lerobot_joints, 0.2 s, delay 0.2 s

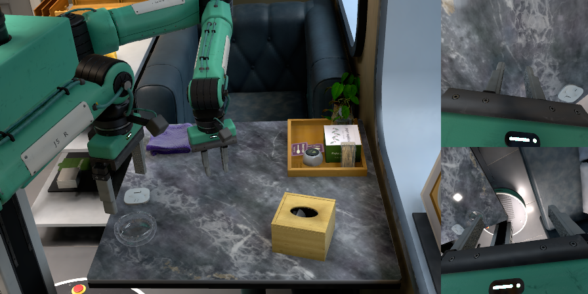R joints 104 54 -81 123 108 -102 72, 448 -224 1091, 0 0 -100, 0 -100 0, 110. L joints 94 44 -108 123 82 -76 21, 467 169 867, 3 0 -100, -85 -52 -3, 34. Torso joints 593. Camera 908 -956 1683, -30 79 -53, 95 31 -8
{"right_j1.pos": 104.1, "right_j2.pos": 53.7, "right_j3.pos": -81.2, "right_j4.pos": 123.1, "right_j5.pos": 108.3, "right_j6.pos": -102.0, "right_j7.pos": 72.1, "right_grip.pos": 100, "left_j1.pos": 94.4, "left_j2.pos": 44.4, "left_j3.pos": -108.0, "left_j4.pos": 123.1, "left_j5.pos": 82.4, "left_j6.pos": -75.6, "left_j7.pos": 20.7, "left_grip.pos": 31, "t1.pos": 593.1}

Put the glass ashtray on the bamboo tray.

{"right_j1.pos": 103.7, "right_j2.pos": 53.8, "right_j3.pos": -81.5, "right_j4.pos": 123.4, "right_j5.pos": 107.7, "right_j6.pos": -101.6, "right_j7.pos": 72.1, "right_grip.pos": 100, "left_j1.pos": 91.3, "left_j2.pos": 34.8, "left_j3.pos": -107.5, "left_j4.pos": 130.9, "left_j5.pos": 79.0, "left_j6.pos": -76.7, "left_j7.pos": 44.4, "left_grip.pos": 31, "t1.pos": 597.9}
